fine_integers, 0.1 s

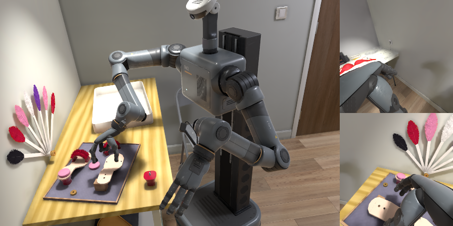R 587 1 114, 22 36 -91, 85 -53 -1, 74, tips 17 2 124, 28 92 125, 6 91 125, -13 40 67. L 491 410 220, 38 -29 -88, -72 -69 -8, 96, tips 17 13 122, 29 -106 123, 6 -107 125, -18 -107 121. Base. Camera 737 921 815, -39 -77 -50, -87 49 -8
58717,82,11434,-25205,-13916,-5463,7358,1679,155,12374,2767,9180,12517,560,9145,12508,-1312,4041,6691,49113,40981,22029,26857,-11755,7229,9600,1685,1264,12196,2906,-10599,12348,560,-10692,12459,-1799,-10701,12100,0,0,0

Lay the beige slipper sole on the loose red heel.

58757,-107,10619,-25207,-13916,-5456,7386,1688,83,12364,2746,9199,12515,560,9162,12509,-1313,4040,6701,49132,41007,22012,26856,-11752,7232,9600,1683,1261,12197,2905,-10594,12350,560,-10686,12460,-1800,-10704,12098,0,0,0
